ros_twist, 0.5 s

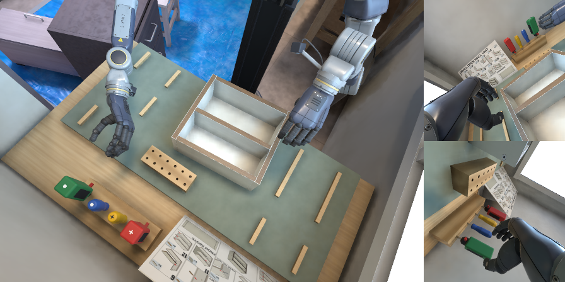R 660 -258 192, 93 -27 -24, 27 96 -4, 55, tips 15 12 125, 21 82 126, 4 82 125, -12 82 122, -27 84 109. L 441 186 257, 17 -2 -99, -97 17 -17, 33, tips 15 -22 124, 21 -71 125, 4 -71 125, -12 -71 122, -27 -73 109. Base. Camera 772 60 840, -35 -7 -93, -38 92 7

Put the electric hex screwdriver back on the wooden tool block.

finished: true
